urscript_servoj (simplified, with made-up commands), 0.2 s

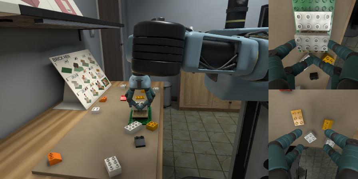R joints 108 59 -101 120 -80 89 -37, 407 -211 909, 0 0 -100, 12 -99 0, 44, tips 19 -30 131, 19 30 131, -19 30 130, -19 -29 131. L joints 101 37 -99 118 -84 83 -94, 390 86 876, 2 0 -100, -99 -11 -2, 56, tips 18 33 130, 19 -39 131, -19 -5 123, -19 5 123. Torso joints 598. Base. Camera 285 691 1157, 19 -93 -32, -98 -19 -4
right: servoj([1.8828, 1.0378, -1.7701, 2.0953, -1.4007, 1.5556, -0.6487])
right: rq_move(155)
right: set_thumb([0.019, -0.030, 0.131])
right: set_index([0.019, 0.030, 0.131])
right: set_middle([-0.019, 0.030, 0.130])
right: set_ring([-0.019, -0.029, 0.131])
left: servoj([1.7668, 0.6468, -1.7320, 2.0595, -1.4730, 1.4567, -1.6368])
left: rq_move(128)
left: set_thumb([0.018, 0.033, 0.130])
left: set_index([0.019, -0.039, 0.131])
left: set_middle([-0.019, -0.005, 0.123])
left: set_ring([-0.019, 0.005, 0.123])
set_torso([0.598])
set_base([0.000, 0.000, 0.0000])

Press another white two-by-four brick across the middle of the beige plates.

right: set_middle([-0.019, 0.030, 0.131])
right: set_ring([-0.019, -0.030, 0.131])
left: servoj([1.7577, 0.6268, -1.7359, 2.0546, -1.4826, 1.4482, -1.6206])
left: rq_move(162)
left: set_thumb([0.018, -0.013, 0.108])
left: set_index([0.020, 0.027, 0.086])
left: set_middle([-0.019, 0.025, 0.097])
left: set_ring([-0.019, -0.025, 0.097])
set_base([0.000, 0.000, -0.0001])
